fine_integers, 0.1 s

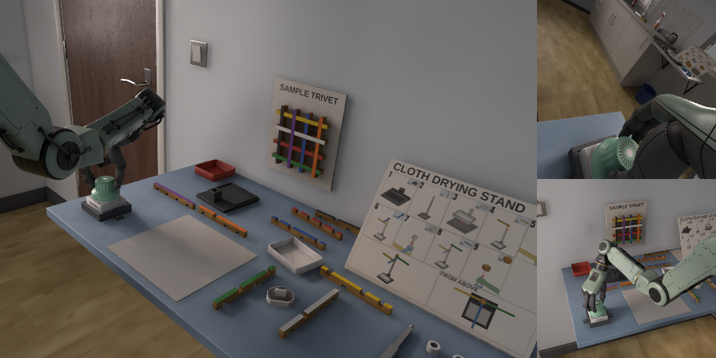R 528 274 890, 1 1 -100, -60 80 0, 46, tips 22 23 149, 31 88 150, 8 88 150, -13 52 68. Base. Camera -64 -728 1421, 74 54 -40, 62 -78 9
52754,27447,88975,-9948,29700,127,4604,2175,2261,14888,3137,8764,14990,844,8787,14985,-1346,5216,6750,0,0,0

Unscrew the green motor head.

52645,27482,88964,-10506,29640,113,4634,2034,2343,14866,3111,8832,14978,840,8865,14965,-1345,5225,6752,3,0,1
